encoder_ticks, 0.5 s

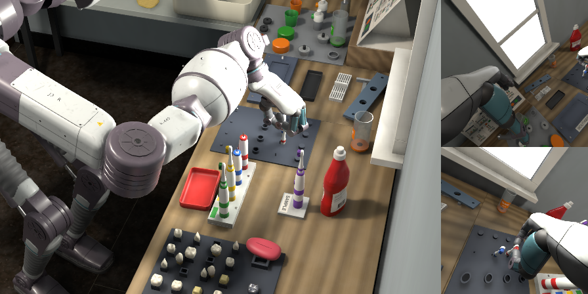R joints 110 1 -93 99 38 -97 99, 639 274 46, -1 0 -100, 100 -5 -1, 0, tips 24 43 132, 27 71 135, 8 54 88. L joints 20 66 56 113 77 -97 3, 513 653 318, 0 0 -100, -100 0 0, 119, tips 21 13 152, 30 -130 154, 6 -130 154. Torso joints 290. Camera 1278 -934 1269, -41 60 -68, 83 55 -2
3302,2058,995,3178,2486,949,3178,0,24,43,132,27,71,135,8,54,88,2279,2794,2684,3338,2923,949,2079,119,21,13,152,30,-130,154,6,-130,154,290

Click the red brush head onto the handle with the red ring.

3314,2059,998,3184,2499,944,3180,0,25,49,130,28,64,132,8,54,81,2279,2794,2685,3338,2923,948,2079,119,21,13,152,30,-130,154,6,-130,154,290
